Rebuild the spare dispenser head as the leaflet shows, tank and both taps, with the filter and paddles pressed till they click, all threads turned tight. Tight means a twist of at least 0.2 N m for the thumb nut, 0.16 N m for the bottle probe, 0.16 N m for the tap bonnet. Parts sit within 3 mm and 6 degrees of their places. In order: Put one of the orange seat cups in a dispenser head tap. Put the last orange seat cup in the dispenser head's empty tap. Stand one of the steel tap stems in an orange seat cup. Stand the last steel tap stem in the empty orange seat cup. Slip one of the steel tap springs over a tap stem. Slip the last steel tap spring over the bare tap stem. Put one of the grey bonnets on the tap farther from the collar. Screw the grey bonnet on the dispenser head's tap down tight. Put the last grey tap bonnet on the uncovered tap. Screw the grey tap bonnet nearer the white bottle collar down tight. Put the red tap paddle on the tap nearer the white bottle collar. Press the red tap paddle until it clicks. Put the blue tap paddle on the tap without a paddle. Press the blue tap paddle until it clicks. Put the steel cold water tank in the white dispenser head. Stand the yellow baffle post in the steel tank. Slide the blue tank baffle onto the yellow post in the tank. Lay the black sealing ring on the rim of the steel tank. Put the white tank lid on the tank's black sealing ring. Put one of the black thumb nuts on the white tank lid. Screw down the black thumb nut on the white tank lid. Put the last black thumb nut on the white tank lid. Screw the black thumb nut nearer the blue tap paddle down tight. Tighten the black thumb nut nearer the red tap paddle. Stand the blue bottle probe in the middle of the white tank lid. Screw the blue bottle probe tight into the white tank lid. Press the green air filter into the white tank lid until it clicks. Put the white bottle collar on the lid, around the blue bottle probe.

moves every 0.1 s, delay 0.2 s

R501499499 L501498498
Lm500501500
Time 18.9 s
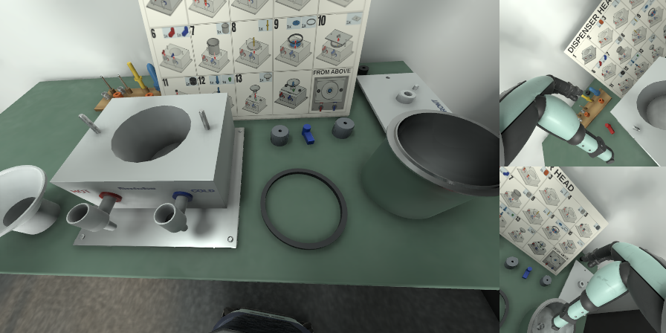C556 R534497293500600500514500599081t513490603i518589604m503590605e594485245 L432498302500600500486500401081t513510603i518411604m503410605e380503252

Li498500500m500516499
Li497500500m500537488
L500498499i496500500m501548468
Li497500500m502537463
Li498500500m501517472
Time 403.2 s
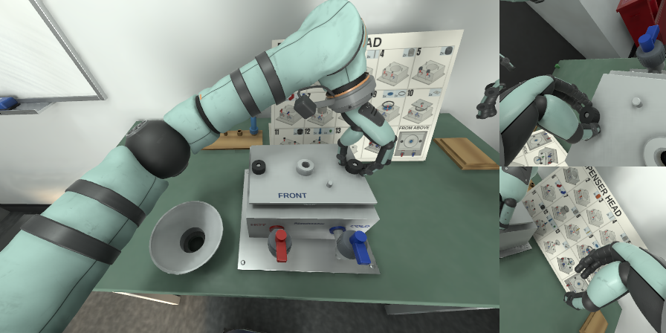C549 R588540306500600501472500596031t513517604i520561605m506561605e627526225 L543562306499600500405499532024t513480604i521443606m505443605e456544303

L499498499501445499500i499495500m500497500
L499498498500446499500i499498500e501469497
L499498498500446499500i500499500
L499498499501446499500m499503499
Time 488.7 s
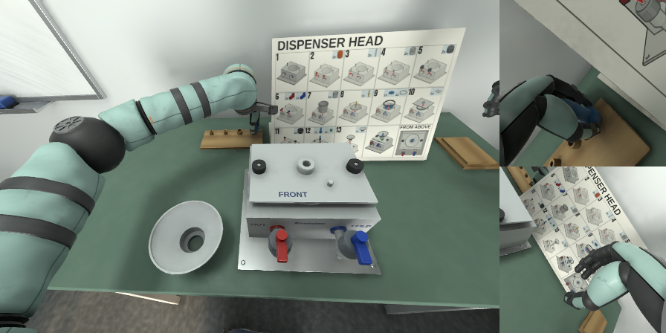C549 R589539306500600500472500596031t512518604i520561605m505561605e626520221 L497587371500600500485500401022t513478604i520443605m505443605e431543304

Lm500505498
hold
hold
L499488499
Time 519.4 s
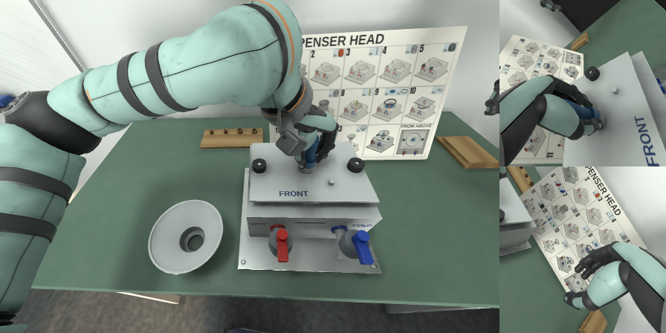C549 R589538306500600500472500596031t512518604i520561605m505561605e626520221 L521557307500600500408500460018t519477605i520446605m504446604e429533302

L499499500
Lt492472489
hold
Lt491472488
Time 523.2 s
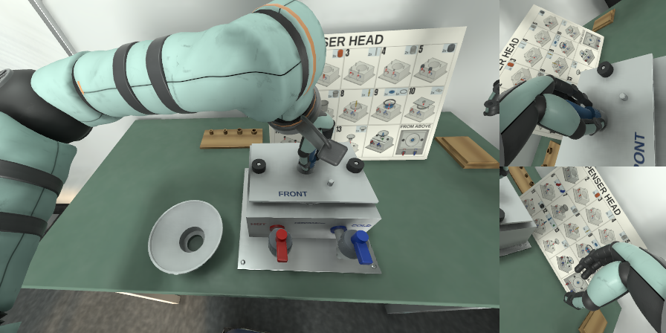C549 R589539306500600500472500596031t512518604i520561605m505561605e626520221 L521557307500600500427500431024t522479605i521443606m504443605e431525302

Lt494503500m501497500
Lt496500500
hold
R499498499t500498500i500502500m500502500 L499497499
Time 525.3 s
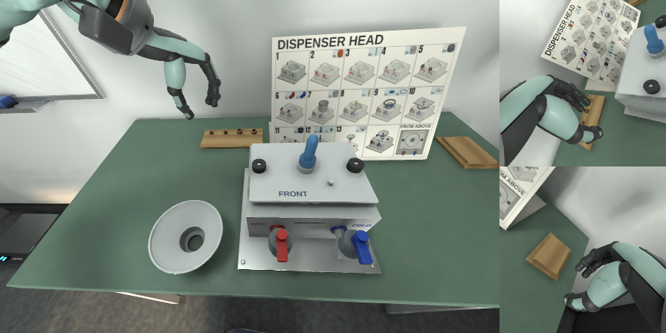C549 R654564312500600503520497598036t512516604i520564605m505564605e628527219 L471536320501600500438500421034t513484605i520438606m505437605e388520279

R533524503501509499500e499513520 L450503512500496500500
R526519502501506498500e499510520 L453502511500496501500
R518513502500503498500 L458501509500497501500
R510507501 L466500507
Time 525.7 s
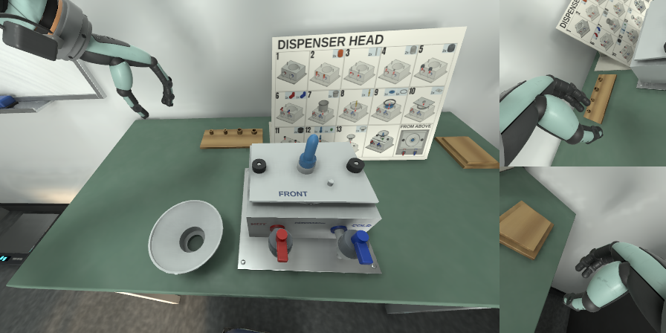C549 R670576314501600504534496594036t512516604i520564605m505564605e628532226 L449538325501600500442500418034t513484605i520438606m505437605e378522266

L475499506500499500500
R499499499 L486499503
L495499500500499501500
L499499499
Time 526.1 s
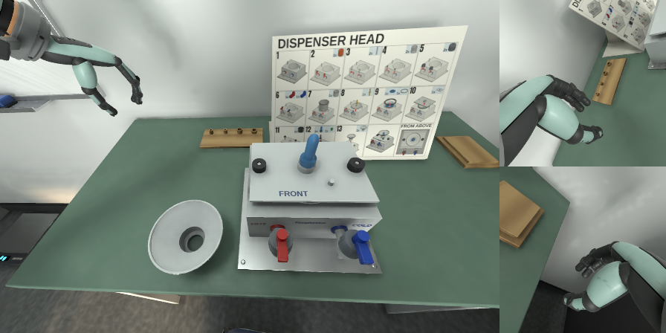C549 R675579315502600504535496594036t512516604i520564605m505564605e628533229 L436538329501600500444500417034t513484605i520438606m505437605e375522260

hold
hold
hold
hold
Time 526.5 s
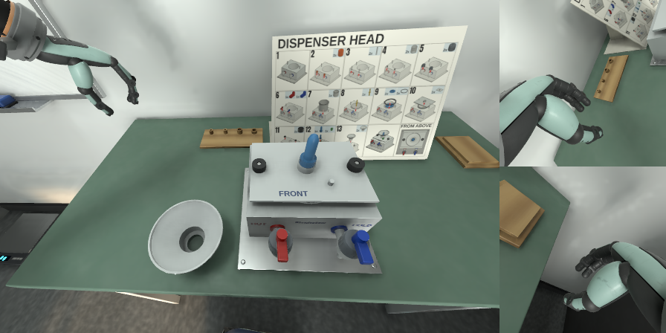C549 R674579315502600504535496594036t512516604i520564605m505564605e628533228 L435539329500600500445500417034t513484605i520438606m505437605e375522260

L500499498
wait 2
L499498499
B494501500
B483504500
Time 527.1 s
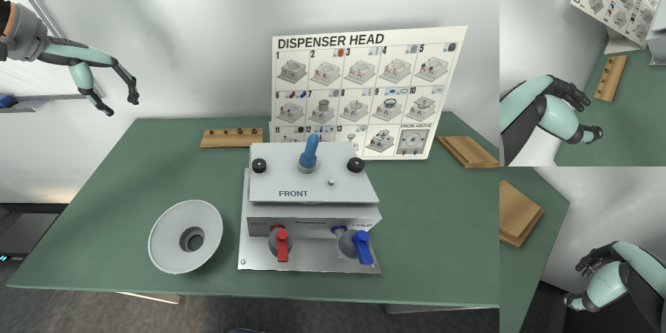C549 R674579315502600504535496593036t512516604i520564605m505564605e628533228 L435539329500600500445499417034t513484605i520438606m505437605e375522260

R498495496501500500500 B470508500
B458511500
B449513500
B444514500
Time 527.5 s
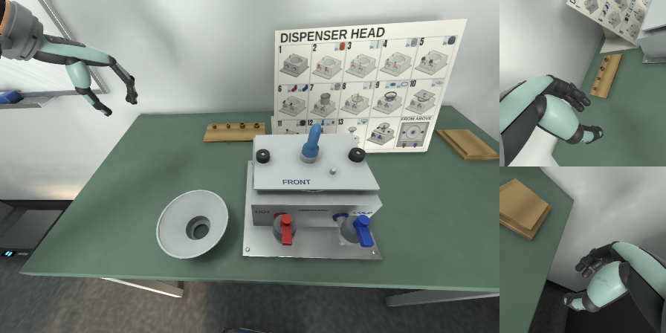C549 R674579314502600504535496594036t512516604i520564605m505564605e627532226 L435538327500600499445499417034t513484605i520438606m505437605e374521258

B443514500
B445514500
R500500501 B451513500
B460510500
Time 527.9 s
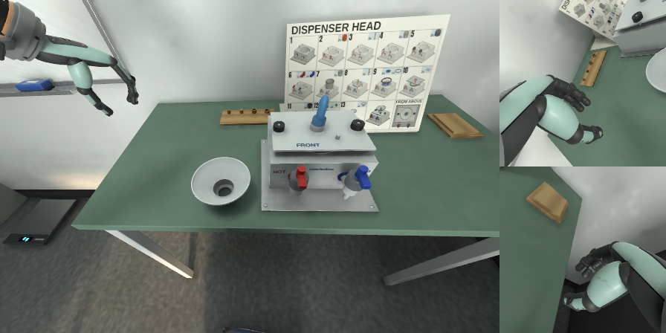C549 R674579315502600504535496593036t512516604i520564605m505564605e628533229 L435538329500600500445500417034t513484605i520438606m505437605e375522261

B472507500
B485504500
hold
hold
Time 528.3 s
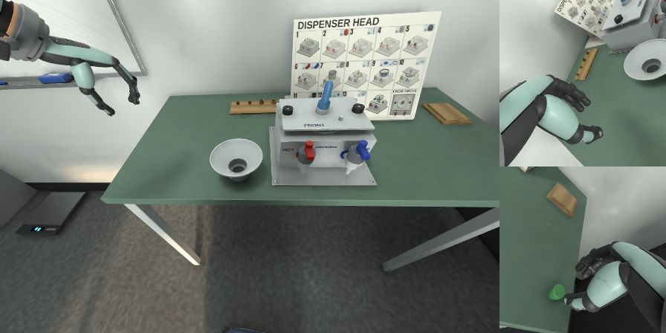C549 R675579316502600504535495593036t512516604i520564605m505564605e628534231 L436539330500600500445500417034t513484605i520438606m505437605e376522262

hold
hold
hold
hold
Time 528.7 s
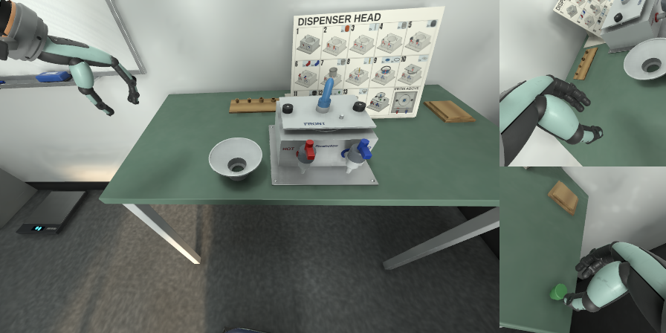C549 R674579315502600504535496594036t512516604i520564605m505564605e628533228 L435539328500600499445499417034t513484605i520438606m505437605e374522260

hold
hold
hold
R499499498
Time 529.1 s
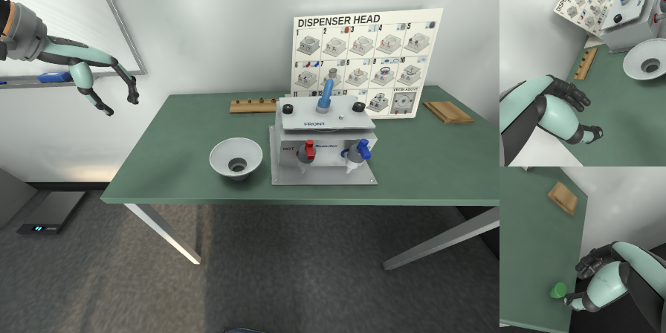C549 R674579315502600504535496593036t512516604i520564605m505564605e628533228 L435539329500600499445499417034t513484605i520438606m505437605e375522260

R498509498
R497519498
R497520498
R498516499
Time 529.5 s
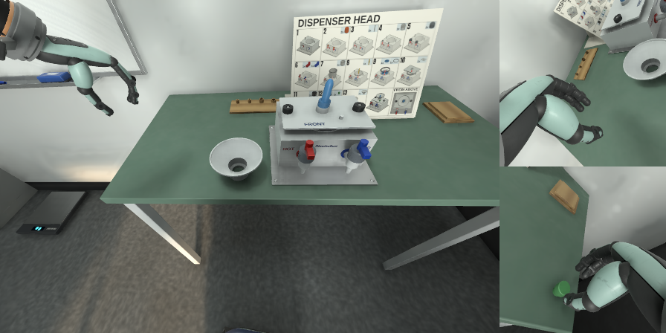C549 R674583314502600504535496593036t512516604i520564605m505564605e628534228 L435539329500600500445500417034t513484605i520438606m505437605e375522260

R499508499
hold
hold
Rt500503500i500497500m500498500
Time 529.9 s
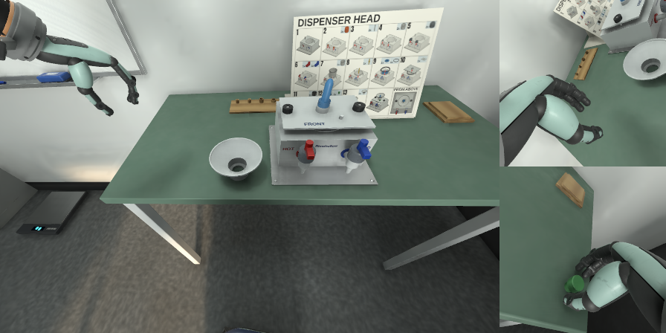C549 R674588314502600504535496594036t512516604i520564605m505564605e628536228 L435539329500600500445500417034t513484605i520438606m505437605e375522260

Rt500506500i500495500m500496500
hold
Rt500505500i500495500m500496500
Rt500504500i500495500m500496500
Rt500504500i500495500m500496500
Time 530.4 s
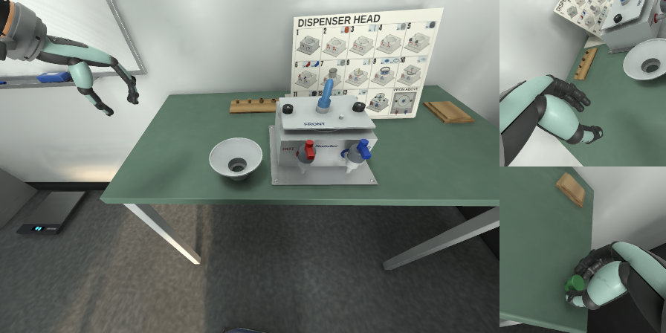C549 R674588314502600504535496593025t512521604i520559605m505560605e628536228 L435539329500600499445499417034t513484605i520438606m505437605e375522260

Rt500504500i500495500m501496500
Rt500504500i500495500m501496500
Rt500499500i499500500m500496500
Rt500502499i499498499m499500500
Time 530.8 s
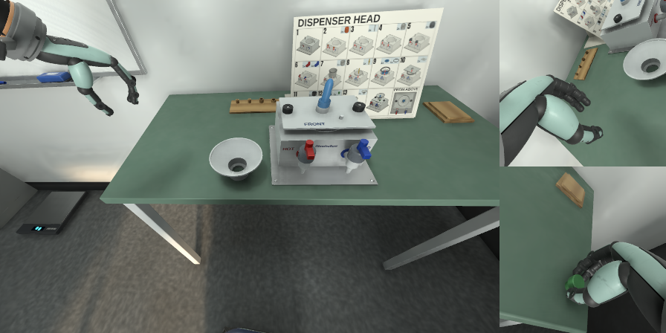C549 R674588314502600504535496593018t512524605i521554606m506555605e628536228 L435539329500600500445500417034t513484605i520438606m505437605e375522260

Rt501508498i499496499m500498499
Rt502514496i499494498m500497498
Rt501511497i499495499m500497499
Rm500496499
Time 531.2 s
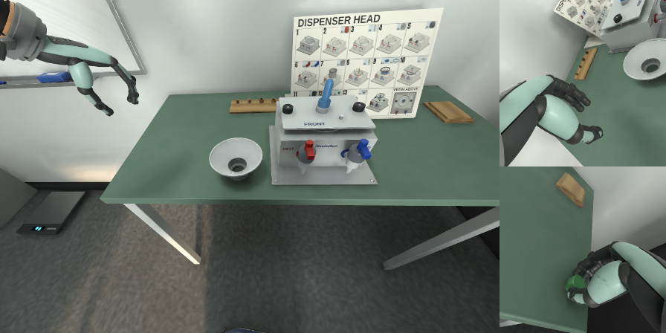C549 R674588314502600504535496593016t513526604i520553605m505555605e628536228 L435539329500600499445499417034t513484605i520438606m505437605e375522260

hold
hold
R499488499t501508498
R497477500
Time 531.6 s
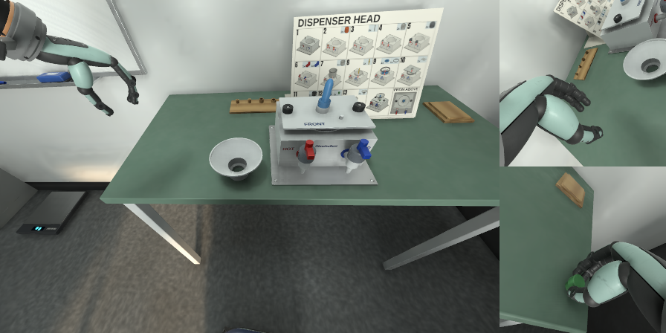C549 R674588314502600504535496593016t512526604i520554606m505555605e628536228 L435539329500600500445500417034t513484605i520438606m505437605e375522260

R488468502
R478464504
R468464506
R461468508t501511497i499494498m500495498
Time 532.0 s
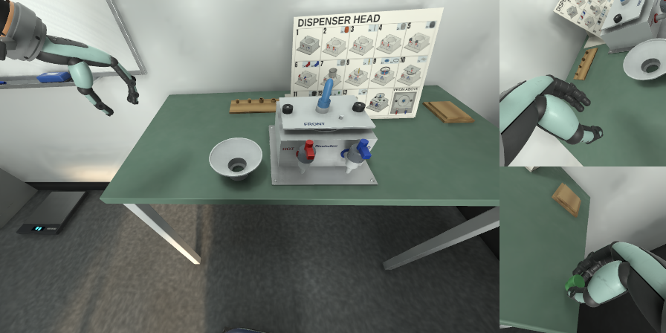C549 R669576316502600504535495593016t512526604i520553606m505555605e628531226 L435539329500600500445499417034t513484605i520438606m505437605e375522260

R456473509t502512497i499493498
R454476510500499501500m499494498
R453479511t502513496
R452481511
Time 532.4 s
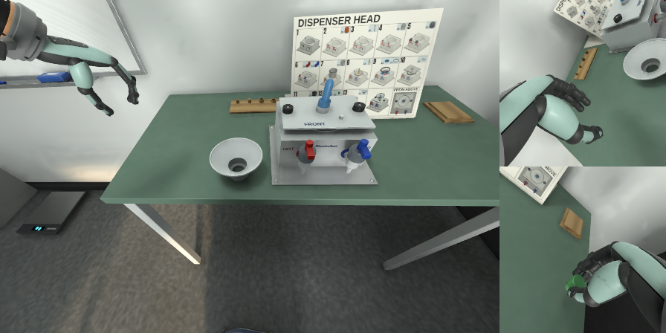C549 R651564320502600504535495594015t512526604i520553605m505554605e628527223 L435539329500600499445499417034t513484605i520438606m505437605e375522260

R452483511
R452485511e495494515
R451486511e494494519
R450486510
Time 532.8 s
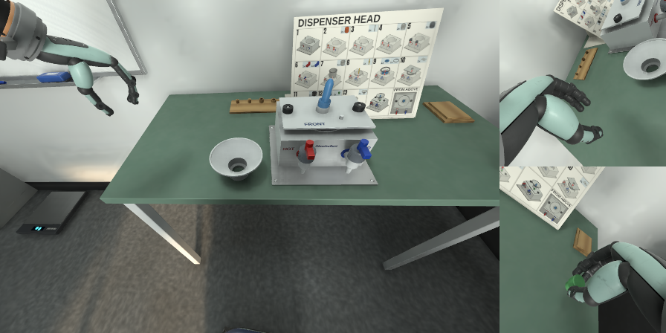C549 R629557325502600504535495594015t512526604i520553605m505554605e626524227 L435539329500600499445499417034t513484605i520438606m505437605e375522260

R450488511
R451489511
R450490511
R450492511
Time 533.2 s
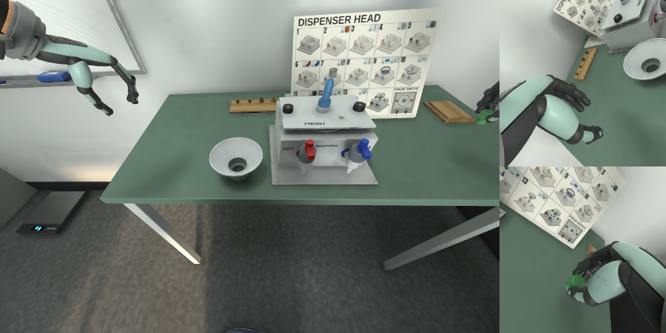C549 R607552330502600504535495594015t512526604i520553605m505554605e623523236 L435538328500600499445499417034t513484605i520438606m505437605e375522260

R450493511
R450493511
R450494511
R451496511t501512497
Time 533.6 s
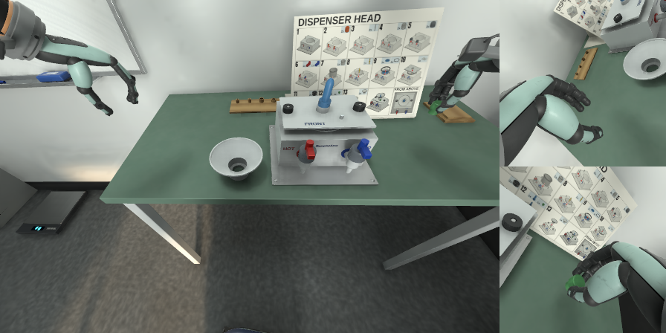C549 R585550336502600504535496594015t512526604i520553605m505554605e616521249 L435538328500600499445499417034t513484605i520438606m505437605e375522260

R450498511
R451499510
R455502509
R461506508e473498523
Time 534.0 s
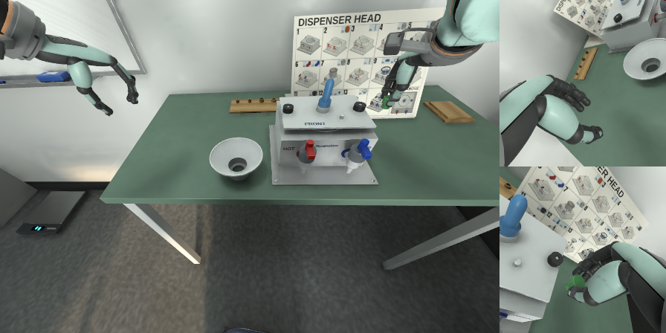C549 R563549341502600504535496594015t512526605i520553605m505554605e605519262 L435538328500600499445499417034t513484605i520438606m505437605e375522260

R473509505e480499516
R484510502e489504510
R494506500t501510497i499494498m501495498
Rt501508497i499495498m501496498
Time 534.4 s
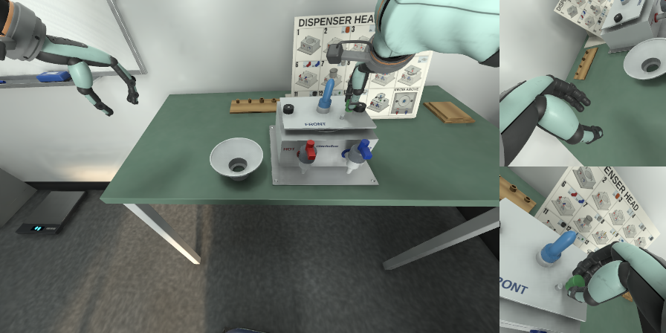C549 R550554344502600504535496594015t512526605i520553605m505554605e597518269 L435539328500600499445500417034t513484605i520438606m505437605e375522260

R501499499
hold
Ri500496499
hold
R502499498
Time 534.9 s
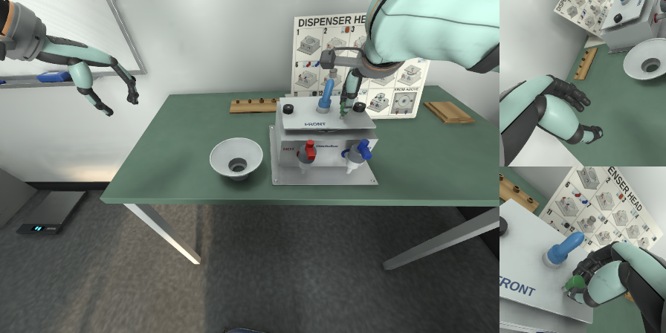C549 R550554344501600504535496594015t512525604i520553605m506554605e597519269 L435539328500600499445500417034t513484605i520438606m505437605e375522260

R503499498
hold
hold
R500501499499500500500
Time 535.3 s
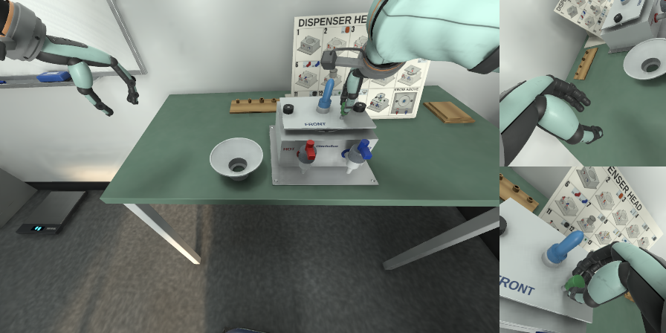C549 R550554344501600504535496594015t512526604i521553605m506554605e597519269 L435539328500600499445500417034t513484605i520438606m505437605e375522260

R499503499
R500503499
R500502499
R501502499
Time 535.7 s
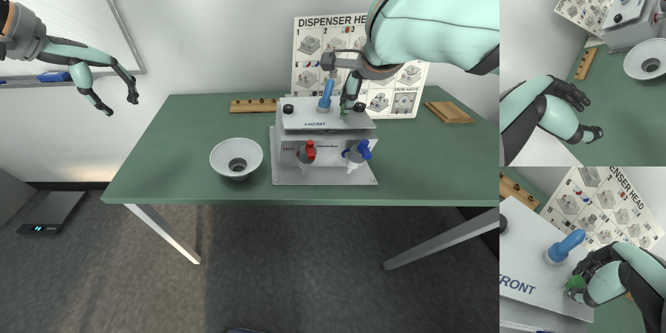C549 R550556344501600503535497594015t512526604i521553605m506554605e597519270 L435539328500600499445500417034t513484605i520438606m505437605e375522260

R501503499
hold
hold
hold
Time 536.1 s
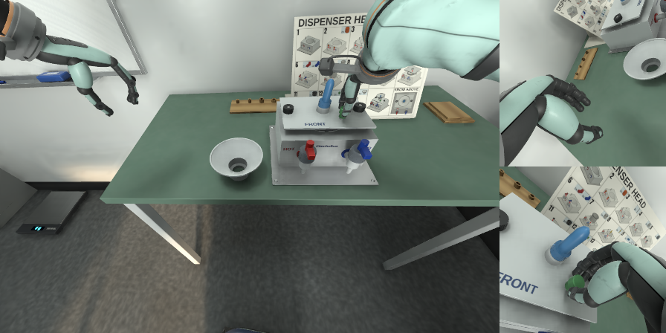C549 R550557344501600503535497594015t512526604i521553605m506554605e597520270 L435539328500600500445500417034t513484605i520438606m505437605e375522260

R500500498t503514496i498493498m499494497
R500501498t503518495i498491498m499492497
R501503499t503518494i498491497
R501505499
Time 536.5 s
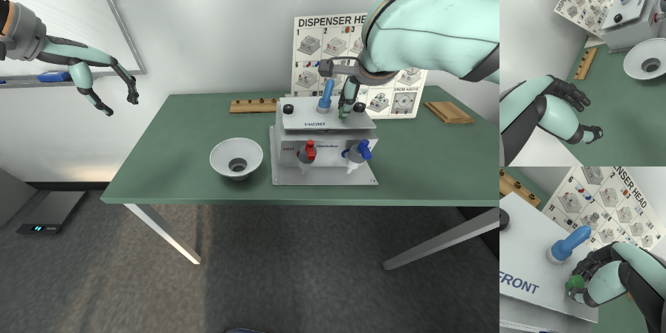C549 R550558344501600503535497594015t512526604i520553605m505554604e597520270 L435539328500600499445500417034t513484605i520438606m505437605e375522260

R501506499t503520492i498490496m500491496
R501507499t504522491i498488496m500490496
Rt504524490i498487495m500489495
R501507500
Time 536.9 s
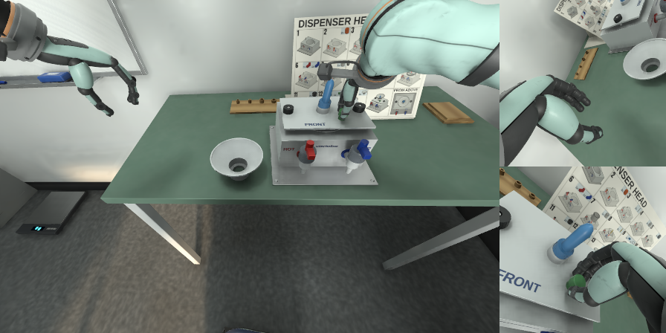C549 R550559344501600504535496594014t512527604i520553605m505554604e598521271 L435539329500600500445500417034t513484605i520438606m505437605e375522261

hold
Ri497488496
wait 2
R501502499499500500500
R501498499
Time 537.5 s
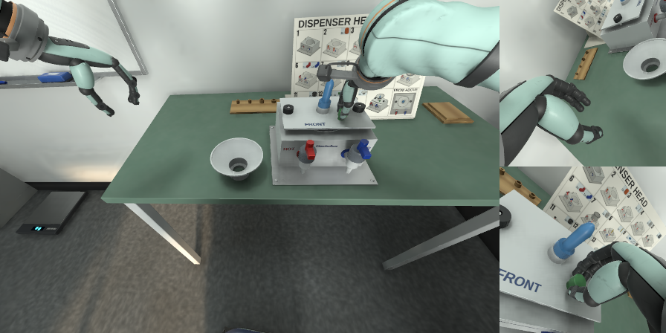C549 R550559345501600504535496594013t512527604i520552605m505553604e598521271 L435539329500600500445500417034t513484605i520438606m505437605e375522261

R501498499
hold
hold
hold
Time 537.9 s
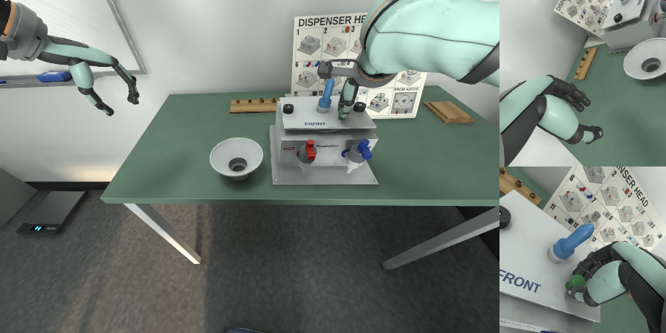C549 R550558344501600503535497594014t512527604i520552605m505553604e597520270 L435539329500600499445500417034t513484605i520438606m505437605e375522260

Rt502516494i499491497m499493497
Rt501506498i500497499m500497499
Rt500499500i500501500m500501500
Rt500499500
Rt500499500i499502500m500502500
Rt500498500i500502500m500502500
Rt500494500i500506500m500506500
Rt500493500m500506501
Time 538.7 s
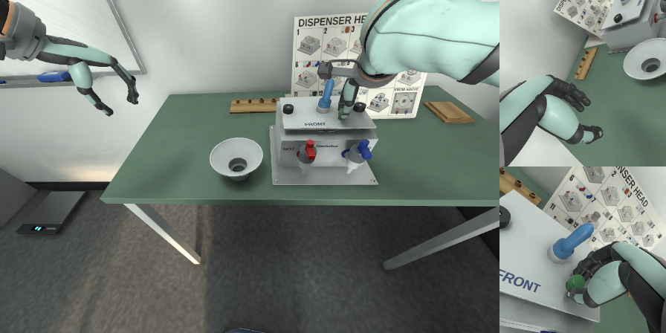C549 R550558344501600503535497594019t512524604i520555605m505556604e597521270 L435539328500600500445500417034t513484605i520438606m505437605e375522260

Rt500495500m500504501
Rm500501501
R501497499
R501487499t501500500
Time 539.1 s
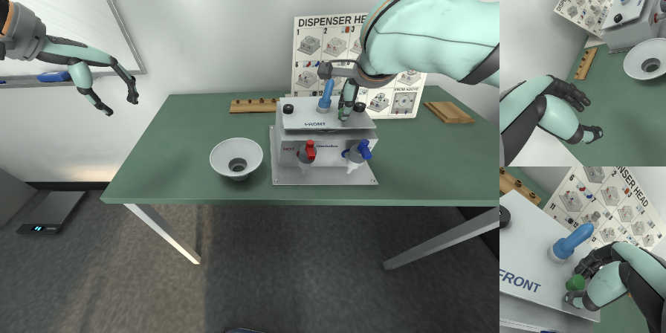C549 R550558344501600503535497594030t512518604i520560605m505561605e597521270 L435539328500600500445500417034t513484605i520438606m505437605e375522260

R500476498501499500500
R496469495503496499500
R492466493506492498500
R487470490509488498500
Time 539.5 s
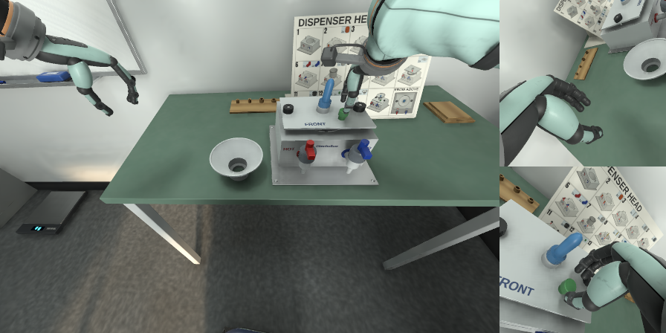C549 R549550343502600505532495595030t513518604i520560605m505561605e597517269 L435539328500600499445500417034t513484605i520438606m505437605e375522260

R483478486511486498500
R480486483512486498500
R476493481512485498500
R473500479511485499500
